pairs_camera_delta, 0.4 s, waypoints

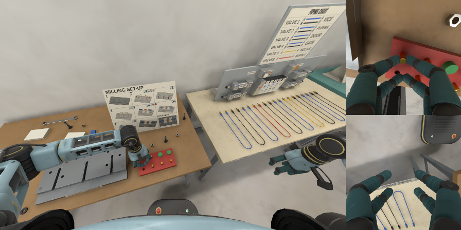R 450 220 478, 0 64 76, -100 0 0, 40, tips 19 -28 131, 19 28 131, -19 28 131, -19 -28 131. L -158 244 609, 7 73 68, 86 -39 33, 7, tips 19 11 131, 19 -12 131, -19 -7 128, -19 6 128. Base. Head 0 50. Camera 669, 0 -65 -76

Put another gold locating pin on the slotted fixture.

R: position x=+0 y=+0 z=+0 rotation rx=-0.1 ry=+0.1 rz=+0.0 grip=+1 thumb thumb_x=+0 thumb_y=+0 thumb_z=+0 index index_x=+0 index_y=+0 index_z=+0 middle middle_x=+0 middle_y=+0 middle_z=+0 ring ring_x=+0 ring_y=+0 ring_z=+0 | L: position x=-22 y=-23 z=-34 grip=-7 thumb thumb_x=+0 thumb_y=-8 thumb_z=-3 index index_x=+0 index_y=+12 index_z=-5 middle middle_x=+0 middle_y=+4 middle_z=-2 ring ring_x=+0 ring_y=-4 ring_z=-2
